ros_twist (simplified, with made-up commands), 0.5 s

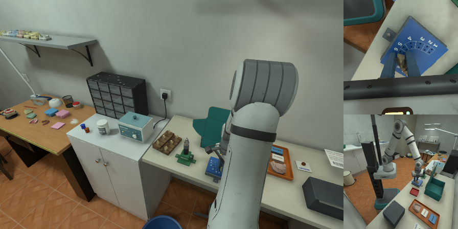R 401 -256 47, -1 0 -100, 100 -3 -1, 20. Base. Camera 7 123 692, 79 -26 -56, -31 -95 0

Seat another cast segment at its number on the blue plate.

twist: {linear: {x: 0.000, y: 0.000, z: 0.025}, angular: {x: 0.00, y: 0.00, z: 0.00}}
gripper: {position: 0.026}
cmd_vel: {linear: {x: 0.000, y: 0.000}, angular: {z: 0.000}}
